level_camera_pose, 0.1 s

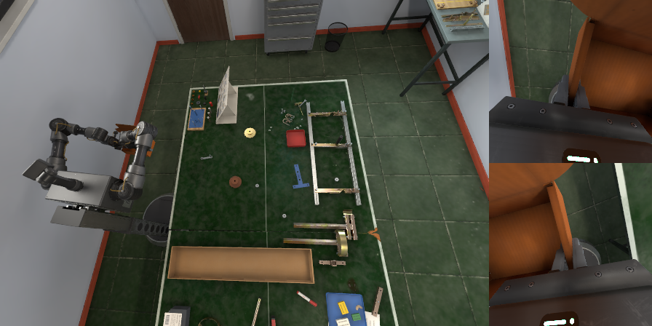R -921 1421 711, 4 98 21, 99 0 -17, 9. L -1128 1421 747, 3 98 20, 99 0 -17, 9. Base. Camera 1584, -10 93 37, 99 10 0
R270855428504598521599500483009 L218855437503598520599500483009 B500500500

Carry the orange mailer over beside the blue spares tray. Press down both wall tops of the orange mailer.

R270855428504598521598500483005 L218855437504598521599500483000 B500500544
